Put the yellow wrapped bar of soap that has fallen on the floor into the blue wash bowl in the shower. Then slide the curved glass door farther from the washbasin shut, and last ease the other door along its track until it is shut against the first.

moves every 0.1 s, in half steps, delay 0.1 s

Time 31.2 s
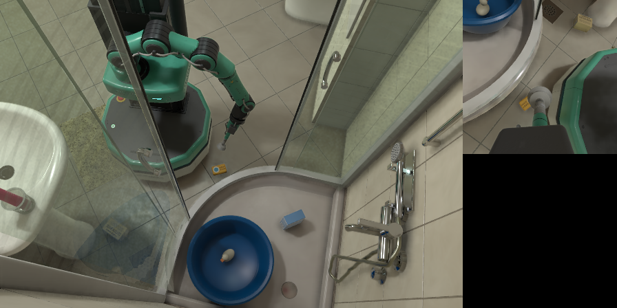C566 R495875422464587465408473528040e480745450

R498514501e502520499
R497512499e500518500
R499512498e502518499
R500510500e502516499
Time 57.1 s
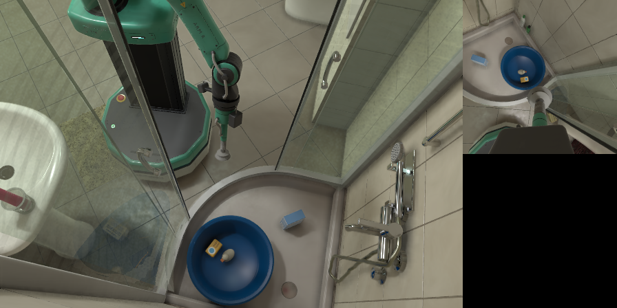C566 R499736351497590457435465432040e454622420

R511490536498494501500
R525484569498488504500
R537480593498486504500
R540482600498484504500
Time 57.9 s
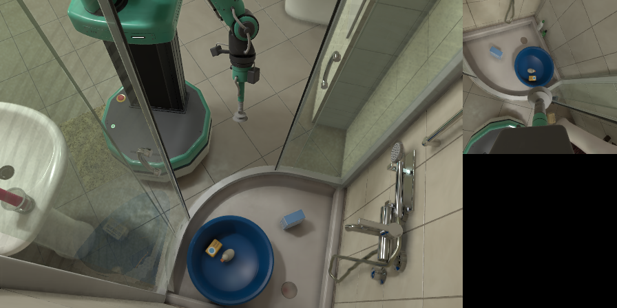C566 R512730382502588453450460423040e456615436

R554480601500480500500
R556480597499480498500
R557480594498480497500
R562478591498480494500
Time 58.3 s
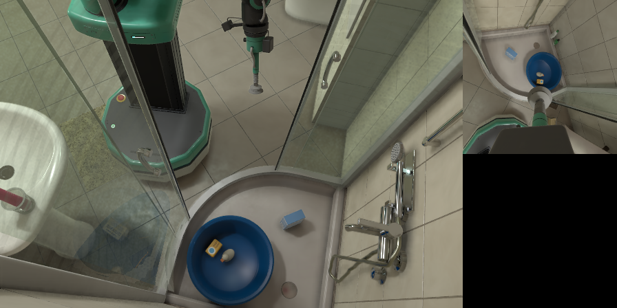C566 R524726404508587452461459418040e458614447

R569478587500478493500
R574478584501478490500
R584478573501478490500
R590478561500476488500
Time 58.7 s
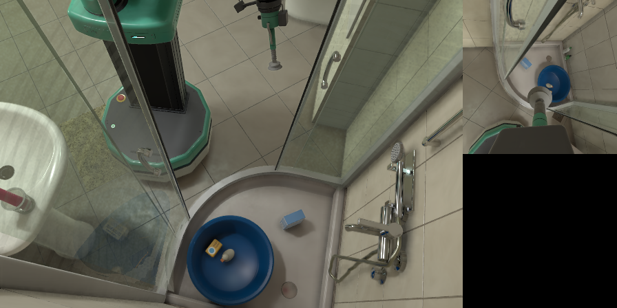C566 R539722422521586454472460413040e460614455

R595484546499476491500
R603484537499476491500
R608486524497478492500
R609486516497478492500
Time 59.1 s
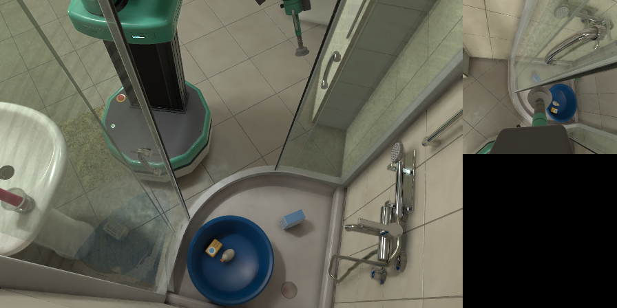C566 R560718432533584458485460409040e466620459

R610488509497478492500
R608488503497478492500
R593492498497480492500
R575494495498486494500
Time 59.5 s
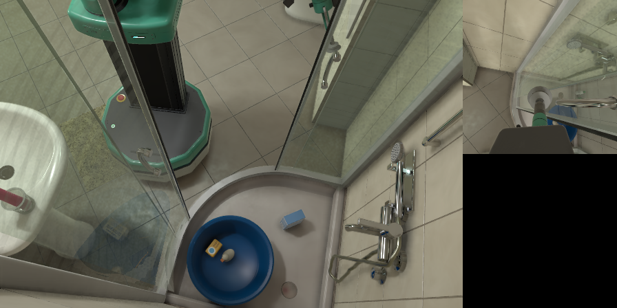C566 R584716434542582462497459409040e477633459

R541494498500492496500
hold
hold
hold
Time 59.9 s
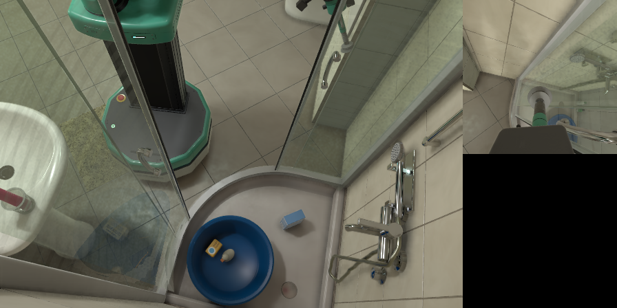C566 R592716434546581464501458409040e482642458

hold
hold
R493500497
R492500498
hold
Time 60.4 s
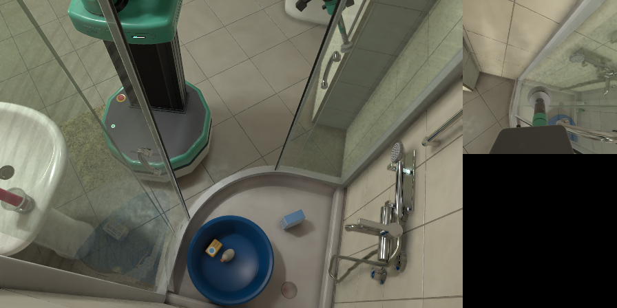C566 R592716434546581464501458409040e481641458

hold
hold
R486502471
R478504443500498500500
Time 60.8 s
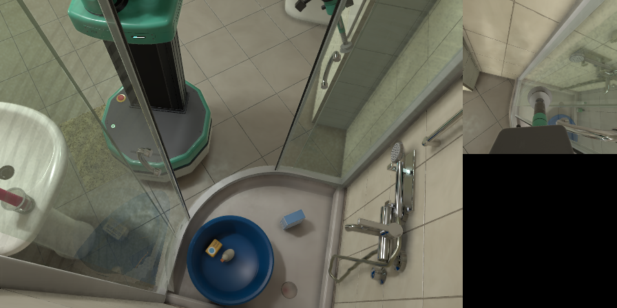C566 R592716434546581464501458409040e481641458

R471504438
R470502453500496500500
R466500476
R465498494
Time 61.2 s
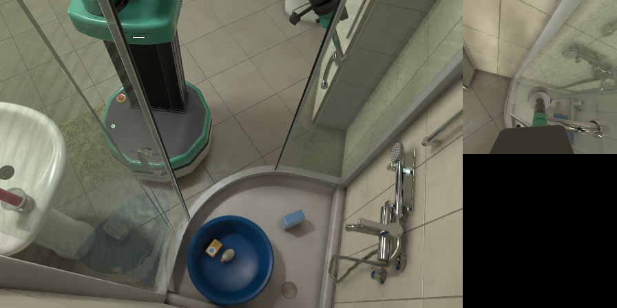C566 R586717422547581465503458409040e478636452

R460498504500504500500
R452500502500510500500
R438506499501516502500
R422506492500520504500
